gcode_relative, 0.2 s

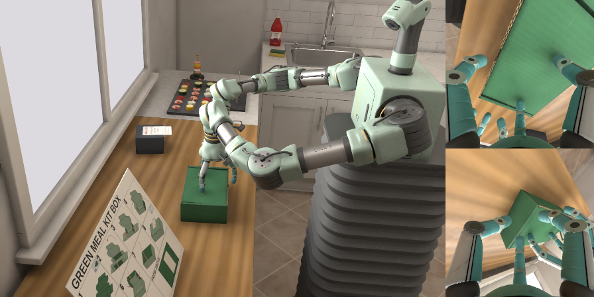R 541 -133 973, -1 52 -85, -2 85 52, 48, tips 0 -24 146, 36 21 146, -26 15 147. L 544 -1 963, -3 -1 -100, 46 89 -2, 114, tips 0 65 146, 56 -33 147, -57 -31 146. Base. Camera 456 1244 1765, 4 -88 -48, -100 -8 5

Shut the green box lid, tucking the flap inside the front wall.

T1 G91 G1 X-12.5 Y-20.2 Z17.4 A-1.8 B-1.1 C0.9 S42.9
T1 M100 (thumb) 0.0 0.5 0.0
T1 M100 (index) -2.1 -1.6 0.2
T1 M100 (middle) -3.4 2.5 0.2
T2 G91 G1 X-1.5 Y-0.9 Z-0.1 A0.0 B0.0 C0.0 S120.2
T2 M100 (middle) -0.5 -1.2 0.0
